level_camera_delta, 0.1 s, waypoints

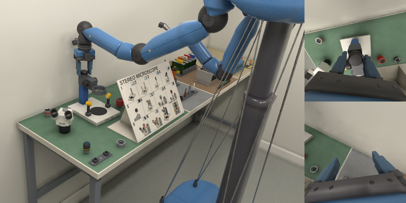R 67 578 1817, -69 64 34, 10 -38 92, 94. L -274 656 1529, 0 100 0, 85 0 53, 47. Base. Camera 857, 5 46 89, 99 -11 0

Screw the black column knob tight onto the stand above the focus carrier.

R501500500 L500500500500477500482 B500499500
